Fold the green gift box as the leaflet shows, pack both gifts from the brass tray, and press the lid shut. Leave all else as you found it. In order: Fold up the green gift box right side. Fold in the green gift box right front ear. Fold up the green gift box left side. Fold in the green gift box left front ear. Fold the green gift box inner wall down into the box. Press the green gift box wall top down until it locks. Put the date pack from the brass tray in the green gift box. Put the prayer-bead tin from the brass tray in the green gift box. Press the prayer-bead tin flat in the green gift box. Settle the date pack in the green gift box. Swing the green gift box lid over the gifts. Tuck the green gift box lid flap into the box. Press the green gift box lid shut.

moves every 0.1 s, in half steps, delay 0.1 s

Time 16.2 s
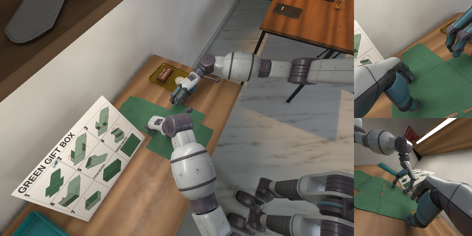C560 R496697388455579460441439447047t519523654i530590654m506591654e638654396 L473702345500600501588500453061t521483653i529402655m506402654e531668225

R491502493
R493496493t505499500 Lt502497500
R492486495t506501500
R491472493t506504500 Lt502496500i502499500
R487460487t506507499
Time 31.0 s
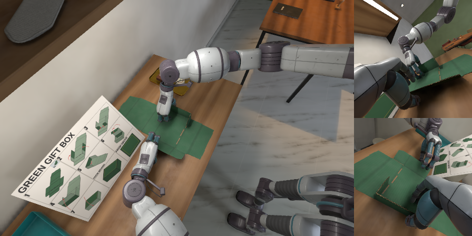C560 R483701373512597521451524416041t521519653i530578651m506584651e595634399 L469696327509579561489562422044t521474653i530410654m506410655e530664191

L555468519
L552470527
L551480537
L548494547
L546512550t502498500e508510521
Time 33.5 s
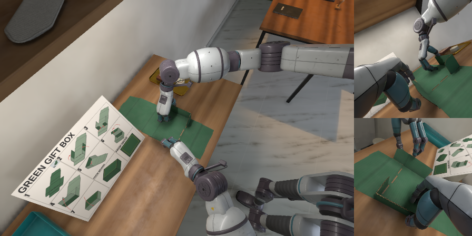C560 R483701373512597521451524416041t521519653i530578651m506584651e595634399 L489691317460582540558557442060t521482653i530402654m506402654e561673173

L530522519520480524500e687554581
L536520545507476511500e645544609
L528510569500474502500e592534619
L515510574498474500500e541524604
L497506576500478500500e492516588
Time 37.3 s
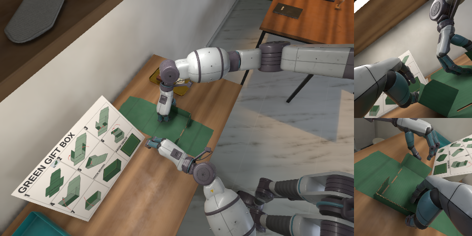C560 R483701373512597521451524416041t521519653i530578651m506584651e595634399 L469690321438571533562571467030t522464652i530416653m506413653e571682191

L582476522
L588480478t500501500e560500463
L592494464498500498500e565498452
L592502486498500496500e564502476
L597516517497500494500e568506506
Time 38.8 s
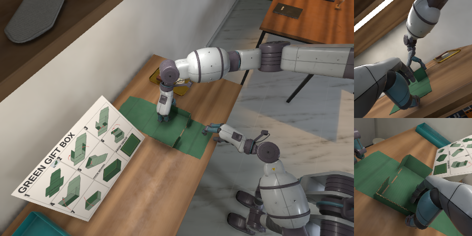C560 R483701373512597521451524416041t521519653i530578651m506584651e595633399 L535697339445578529569562464044t521474653i530410655m506410654e601686200

hold
L492512501t500505501
Lt500506501
Lt500508501
L485510507t500509501
L477506514t500510501
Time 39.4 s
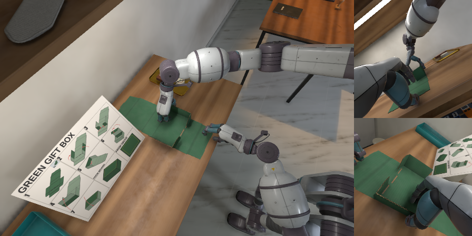C560 R483701373512597521451524416041t521519653i530578651m506584651e595633399 L535698339446579529570562464039t521469653i530410655m506410654e601686200

L468506517t500510501
L464508519t501510501
L468508515
L477508510
L481508506t501504501
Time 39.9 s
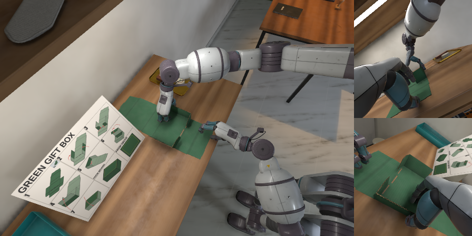C560 R483701373512597521451524416041t521519653i530578651m506584651e595633399 L531697341446579529570561463047t521477653i530410655m506410654e599687203

L486506505t501502501
L486498505t502500501
L486488505t502498501e486502501
L481474508t501496501
L477460510t501492500
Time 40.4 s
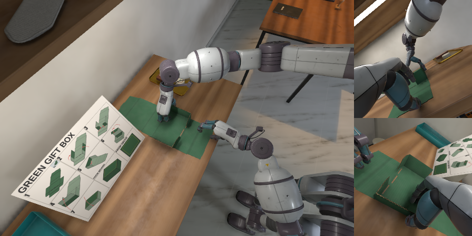C560 R483701373512597521451524416041t521519653i530578651m506584651e595634399 L529695342446579529570561463053t521483654i530410655m506410654e598687204

L468456515t501488499
L460462518t501485499
L450470524t502482498e449500526
L441482527t503479498e422496521
L433498530t503477497e416494518
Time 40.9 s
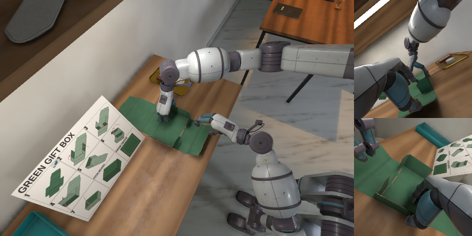C560 R483701374511597521451524416041t520520653i530578652m506584652e595634399 L525684345447580529571560463056t520486654i530410655m506410654e593688210

L433514532t503485498e436494518
L464502517502500504500t501500500i500496500m500496500e471498507
L507482491503500506500t500507501i500494500m500494500
L541482466503500508500t500506501i500498500m500499500
L558500457505500509500t499509501i500497500m500498500
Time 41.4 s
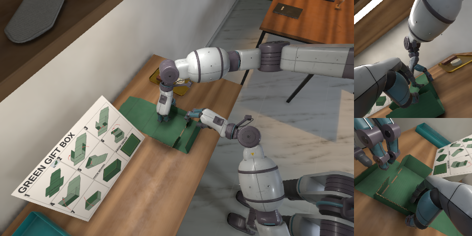C560 R483701373512597520451524416041t521519653i530578651m506584651e595634399 L516682349445578529569562464041t523467652i530407655m506406654e581687213

L558526455505500509500t499512501i500495500m500495500e542496434
L554546457505500511500t499512500
L535558467505500511500t499503500i500501500m500501500
L510570481505500509500t500503500i500500499m501500500
L491558493503500506500t500505500i500496500m500496500
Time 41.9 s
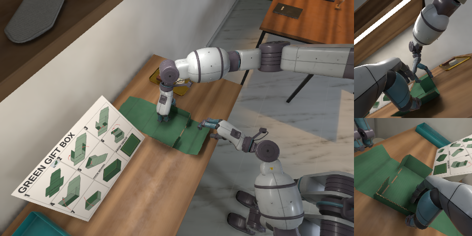C560 R483701373512597521451524416041t521519653i530578651m506584651e595633399 L530687338438572533563570467059t522481653i530402655m506402654e591686198

L488532499
hold
hold
L498504502
L494504503t500501500i500499500m500499500
L477504512t500503500i500497500m500497500
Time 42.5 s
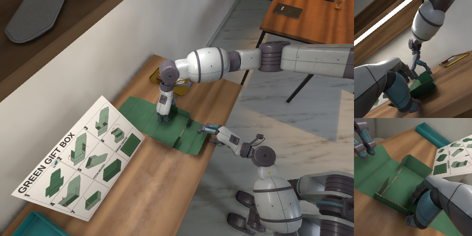C560 R483701373512597521451524416041t521519653i530578651m506584651e595633399 L529694337436569534561572468068t521486653i530398655m506398654e591685195

L460502520e472504520
L449502526e465504527
L447504527t500502500e467502527
L447504527e471500528
L449500526t500503500i500499500m500499500e472500526
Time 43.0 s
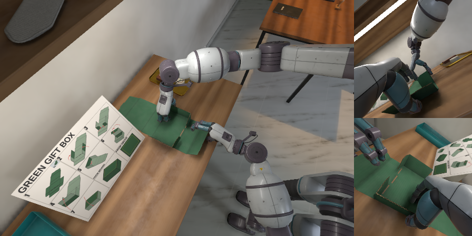C560 R483701373512597521451524416041t521519653i530578651m506584651e595634399 L520694341436569534561572468072t521488653i530395655m506395654e586686200

L460484518500500502500t500505500i500497500m500497500e476500520
L471464513502500504500t500505500m500497500e481500514
L475450514504500504500e481500514
L470450515504500504500
L464456519504500504500t500496501
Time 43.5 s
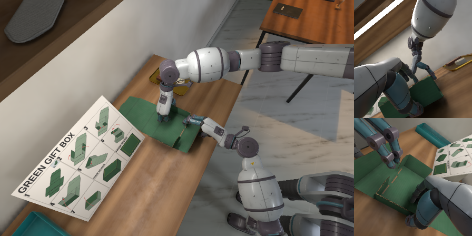C560 R483701373512597520451523416042t521519653i530578652m506584651e595634399 L512688345435568534560573468084t521497653i530393655m506392654e580686205

L458460520502500504500t500495501
L452468524502500504500t500494501
L456480522502500504500
L488500499502500504500t500496500e491498493
L525522472e518500461
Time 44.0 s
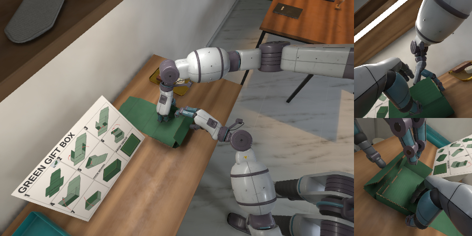C560 R483701373512597520451524416041t521520653i530578651m506584651e595634399 L503678350433565535558576470080t522492654i530392655m506392654e574686211

L544538454502500502500e533500443
L540544453t499500500
L524558460
L505568472t499502500
L479556486
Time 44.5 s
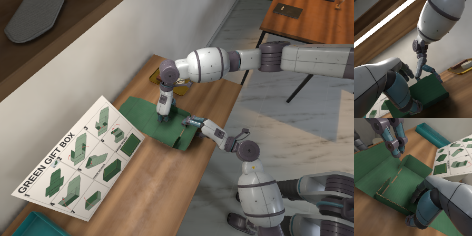C560 R483701373512597521451524416041t521520653i530578651m506584651e595633399 L511686340432564536557577470078t521490654i530392655m506392654e580685199

L460532496e476496494
L454498498502500504500t500501500
L456478496503500508500
L463466493507500513500
L462464495509500517500
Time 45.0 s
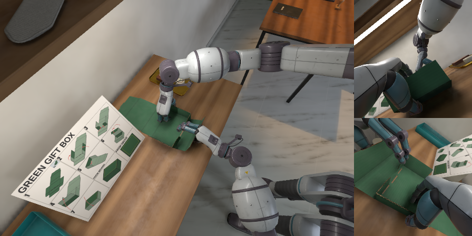C560 R483701373512597520451524416041t521520653i530578651m506584651e595634399 L504691338430561537554579471080t521492654i530392655m506392654e576684196

L462466497510500519500
L460472502510500519500t500501500i500501500m500502500
L472486501507500513500t500499500i500500499m500501500
L488502501503500506500t500494500i500503500m500502500
L498510500
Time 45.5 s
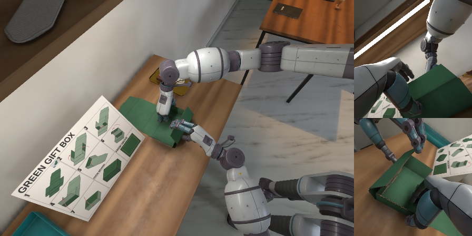C560 R483701373512597520451524416041t521520653i530578651m506584651e595634399 L496682337422548541542588478081t522495654i530393655m506393654e571683195

L500512500t500493500i500503500m500502500
L498510500t500494500i500503500m500503500
L498510500t500494500i500503500m500503500
L498510502498500498500t500495500i500503500m500503500
L498510502496500496500t500495500i500503500m500503500
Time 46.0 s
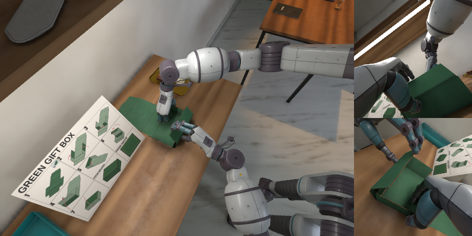C560 R483701373512597520451524416041t521520653i530578651m506584651e595634399 L496683336422547541541588478071t522488653i530397655m506396654e571683195

L494510503493500487500t500495500i500504500m500503500
L489510505488500477500t500495500i500504500m500504500e501502508
L487508507485500470500t500495500i500504500m500504500e497502514
L487508507483500466500m500505500e490502517
L487510507481500464500t500496499i500503499m500506499e482500522
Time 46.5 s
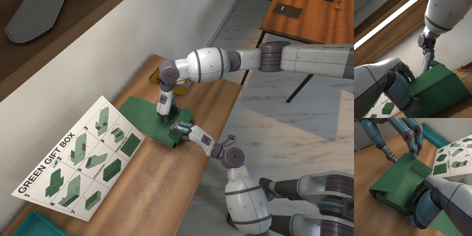C560 R483701373512597521451524416041t521520653i530578651m506584651e595634399 L496685337429559537553580472061t522482653i530402655m506399655e572683196

L485510507481500464500t500495500i500504500m500506499e471498528
L483510509481500464500t500494500i500504500m500507499e465496533
L483510509479500464500t500493500i500504500m500507499e461494537
L483516509479500462500t500493499i500506499e458494540
L483520509479500462500t500493499i500507499e458492544
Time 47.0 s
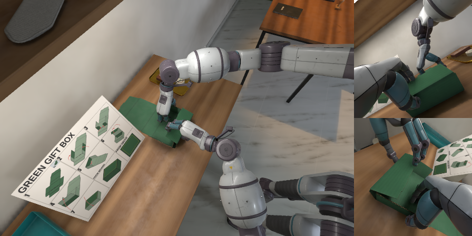C560 R483701373512597521451524416041t521520653i530578651m506584651e595633399 L494687338450583526573556461056t522478653i530404655m506400655e564682203

L481522510479500462500t500493499i500507499e457492548
L479516512481500462500t500489499i500507500m500508499e457490554
L481522510481498462500t500488498i500507499e461490555
L485526509481498464500t501487498i500508499m500508499
L489528507481500466500t501486498i500509499m500508499
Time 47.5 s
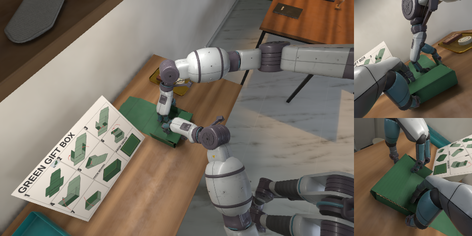C560 R483701373512597520451524416041t521519653i530578651m506584651e595634399 L492692339479597511586523455048t521475653i530409654m506405655e554680214

L491526505483500468500t502487498i500510498m500509498e461482535
L498524504488500479500e468484517
R504532504i500512503 L500516500t501488498i500511498m501510497e486492503
R509514513t500503500i500513503m500509503 L502512498t501488498i500510499
R514488523t500501500i500516503m500511503 L504508498i500510499m500509498
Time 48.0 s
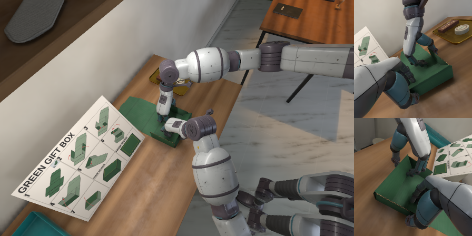C560 R483701373512597520451524416041t521519653i530578651m506584651e595633399 L492696339500600500588500453035t522467652i530414653m505410655e547677221

R517452530t500499500i500516503m500510503 L500504500t500490498i500508499m500506500
R517418530502500500500i500511501m500506501e519460536 L500504500
R522408520491504507500i500504500m500502500 L502502498t501491498i499509498m500505499
R532430505476510516500i500501500 L508504497t501490498i499509498m500506499
R543454490461518527500 L508506497
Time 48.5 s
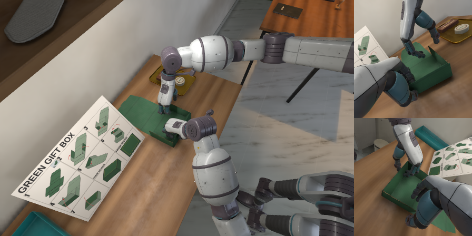C560 R486686379510597520450523416056t521520653i530597655m506596655e601627406 L493697338500600500588500453017t522459651i530422653m506421653e548678221

R548464484451524536500 L506506499t501490498i500508498m500505499
R550474480448528539500 L504506498t501490498i500509498m500505499
R546480476448528541500t500503500i500498500m500498500 L506506497t501490497m500506498
R541488472454528542500i500499500m500499500e634546486 Lt501489497i500510497
R533496471458528542500t500501500e623546473 L504506496m500506498
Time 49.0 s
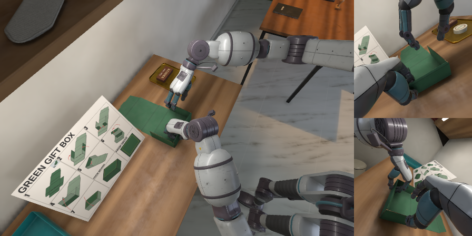C560 R496676373481597484436475428056t521520653i530596655m506596654e631637409 L494697338500600500588500453011t522456651i529425654m506424653e549678220

R525506468462530543500t500502500i500499500e611562452 L504506496
R521514468464530543500t501506499i500495500m500498500e599582427 L506504497
R519522464466532545500t500501500i500499500m499500500e591590410 Lt500490497m501505498
R516520461466536547500i500499500m500498500e581604381 L504504498i500509497
R513522467472532540500m500499500e562598373 L504504498
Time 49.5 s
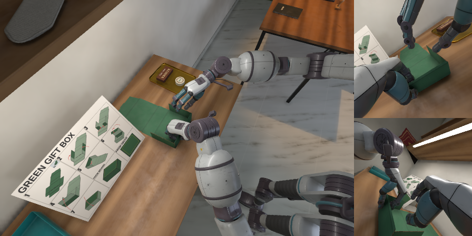C560 R500675364443574465439433458048t522525653i530592655m506594654e657652398 L495697337500600500588500453008t522455651i530426653m506426653e549678219

R508520481484520523500e534566411
Re512526461
L500506500i500508498m500505499
hold
R502506500 Lt500491498m500505498
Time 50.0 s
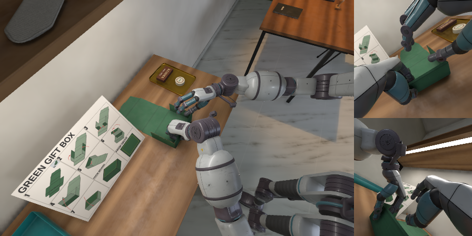C560 R501676360425557466448418476050t521523653i530593655m506593654e665665381 L495697337500600500588500453006t522454651i530428653m506427653e549678219

Lt501490498i500508498m500505498
R502502498 L502502498m500506498
R504502498 L504502496t500491497i499509497
R504504498 L504502496t500490497i499510497m500507497
Lm500507497
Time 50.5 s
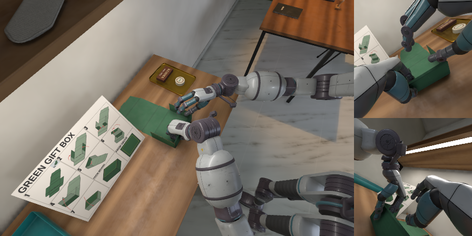C560 R501676360425558466448418476050t521523653i530593655m506593654e666665381 L496697337500600500588500453002t522452651i530429654m506429653e550679219

hold
hold
R500516498 Lt500491498i500508497
R502530498 L500504498t500494499i500506498m500505498
R502540496e498518476 L500504496500498500500t500497499i500505498
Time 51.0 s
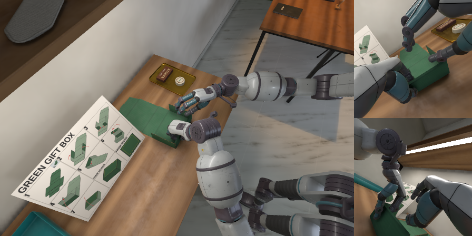C560 R501677360426558466448418476050t521523653i530593655m506593654e666665380 L496697337500600500588500453002t522452652i530430654m506430653e550679219

R500538496e496516478 L500506496t500498499i500504499m500504499
R500544496e496516476 Lt500498499i500503499m501502499
R498550496t501490501e495520469 L498506498i500502499
R497546494t502484501e493522467 Li500502499
R493534493t503477502e492520473 Lt500499500m500502499
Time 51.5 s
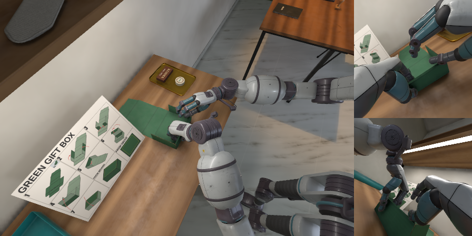C560 R503683360426558467447419476034t519539651i530593655m506593654e666667377 L497698336500600500589500454003t522453652i530429654m506430653e550679218

R488492495t504470503e493508493
R486450497495498506500t505465504e493494515
R486448499t505466502e493496509
Rt502478500e495504493 Li500501500m500501500
Rt499501500
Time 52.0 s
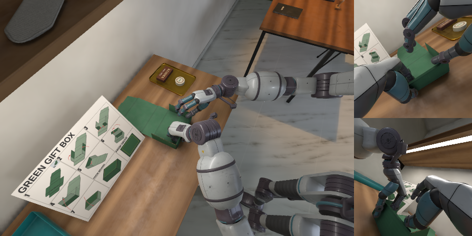C560 R501678359426559466447419475060t524512653i530593655m506593654e666664382 L496699336500600500589500454004t522455652i530430654m506431653e550679218

Rt498511500
Rt498514500
Rt498510500
Rt499506500
R498500502 L498502502
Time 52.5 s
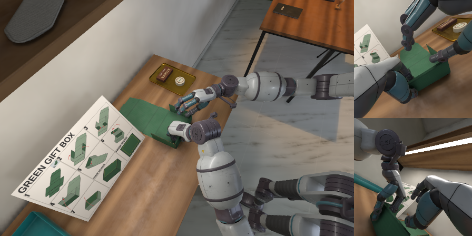C560 R501676359425557466448418476053t522520653i530593655m506593654e665665381 L496698336500600500589500454004t522455653i530430654m506430653e550679218

R498498502
R498500502
hold
hold
hold
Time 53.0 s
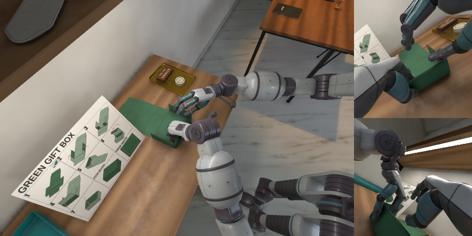C560 R501676359425557466448418476050t521522653i530593655m506593654e665665381 L496698336500600500589500454004t522455653i530430654m506430653e550679218

R502518500
R502536498
R502548498
R500544498
R502552498
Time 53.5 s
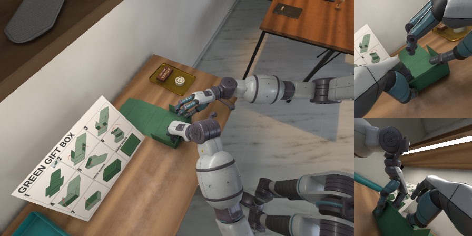C560 R501681359425557466448418476044t521529653i530593655m506593654e665667377 L496698336500600500589500454004t522455653i530430654m506430653e550679218

R498560496t500490501
R494558495t501482502
R488552495498500502500t502472503 Li500503499m500503499
Rt503464505 L496502504t500498500i500504499m500503500
R484538495t503457505e485528463
